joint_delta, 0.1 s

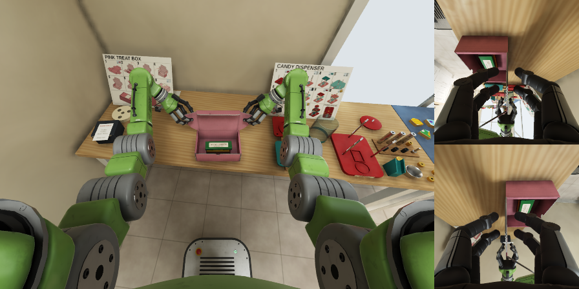R joints 10 51 7 46 89 -135 -129, 673 -149 1025, 1 60 -80, -100 0 -1, 26, tips 18 -21 147, 18 21 146, -18 21 147, -18 -21 147. L joints 9 51 8 44 88 -135 -130, 674 140 1026, -1 -60 -80, 100 -2 1, 26, tips 19 21 147, 18 -21 147, -18 -21 146, -18 21 146. Torso joints 770. Base. Head 0 55. Camera 108 0 1606, 57 0 -82, 0 -100 0

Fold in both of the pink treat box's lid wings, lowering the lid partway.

R500496501504498503499501t500500500i500500500m500500500r500500500 L499497500504498503499500i500499500m500500500r500500500 B500500500
